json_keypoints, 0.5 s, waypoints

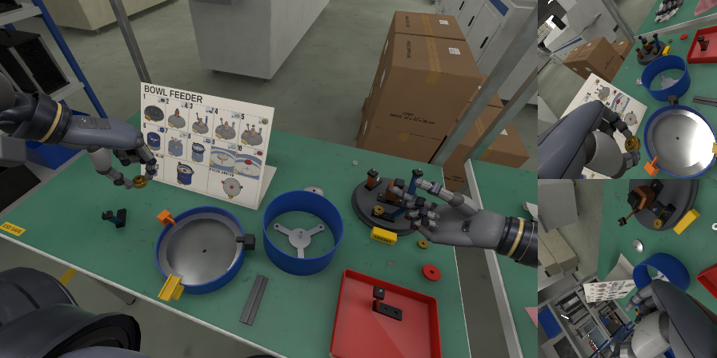R 466 -107 1109, 8 94 34, 40 28 -87, 30, tips 15 15 124, 15 77 126, 7 43 75, -10 40 66, -22 38 60. L 327 357 1105, 0 0 -100, -81 58 0, 9, tips 16 -31 124, 16 -65 125, 7 -45 62, -10 -43 56, -22 -42 51. Base. Head 20 48. Camera 124 27 1439, 63 23 -74, 34 -94 0
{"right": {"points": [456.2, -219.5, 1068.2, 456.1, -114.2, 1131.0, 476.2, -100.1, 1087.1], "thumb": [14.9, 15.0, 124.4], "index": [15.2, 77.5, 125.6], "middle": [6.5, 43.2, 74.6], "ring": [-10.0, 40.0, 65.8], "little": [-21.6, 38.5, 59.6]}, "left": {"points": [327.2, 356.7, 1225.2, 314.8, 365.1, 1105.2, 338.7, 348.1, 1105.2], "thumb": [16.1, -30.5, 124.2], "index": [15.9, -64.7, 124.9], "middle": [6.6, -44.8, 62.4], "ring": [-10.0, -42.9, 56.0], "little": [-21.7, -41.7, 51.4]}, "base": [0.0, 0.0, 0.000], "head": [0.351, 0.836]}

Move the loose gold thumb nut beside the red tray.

{"right": {"points": [441.6, -239.9, 1061.7, 474.2, -146.7, 1134.1, 484.0, -128.6, 1090.1], "thumb": [14.8, 16.6, 124.4], "index": [15.3, 77.7, 125.5], "middle": [6.5, 43.2, 74.4], "ring": [-10.0, 40.5, 66.2], "little": [-20.6, 39.5, 59.1]}, "left": {"points": [327.3, 356.7, 1225.3, 318.7, 362.4, 1105.3, 335.0, 350.8, 1105.3], "thumb": [17.1, -46.4, 119.3], "index": [17.6, -49.1, 119.9], "middle": [6.6, -44.8, 62.3], "ring": [-10.1, -43.2, 55.8], "little": [-21.3, -41.7, 51.3]}}
